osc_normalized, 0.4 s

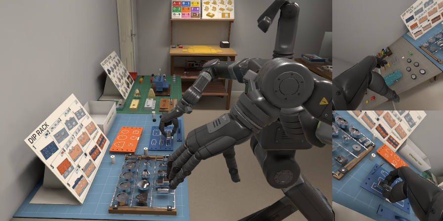R 387 -232 58, 0 0 -100, 100 0 0, 15, tips 15 32 124, 24 62 125, 7 62 125, -10 43 55, -22 42 51. L 304 473 370, 0 0 -100, -100 0 0, 96, tips 15 12 123, 21 -106 124, 4 -106 125, -13 -107 122, -28 -104 102. Base. Camera 365 869 687, 3 -91 -42, -100 -3 0

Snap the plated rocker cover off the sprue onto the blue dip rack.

[0.003, 0.003, -0.066, 0.000, 0.000, 0.000, 1.00, 0.000, 0.000, 0.000, 0.000, 0.000, 0.000, 0.000, 0.000, 0.000, 0.000, 0.000, 0.000, 0.000, 0.000, 0.000, 0.000, 0.000, 0.000, 0.000, 0.000, 0.000, -1.00, 0.000, 0.000, 0.000, 0.000, 0.000, 0.000, 0.000, 0.000, 0.000, 0.000, 0.000, 0.000, 0.000, 0.000, 0.000, 0.000, 0.000, 0.000]
